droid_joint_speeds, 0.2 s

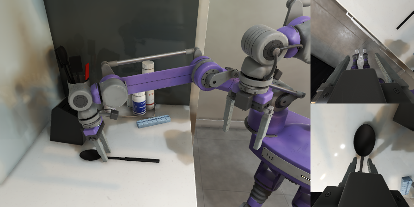R joints 24 64 90 7 99 22, 614 -432 20, -16 17 -97, -71 -70 0, 32. L joints -31 9 89 -2 87 31, 409 -65 226, 0 0 -100, 0 -100 0, 80. Torso joints 332. Camera 892 159 621, -55 -65 -53, -76 65 0

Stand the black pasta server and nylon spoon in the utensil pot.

[0.01, 0.16, -0.07, 0.00, 0.00, -0.01, 0.60, 0.00, 0.01, 0.00, 0.00, 0.00, 0.00, 0.00, 0.000]
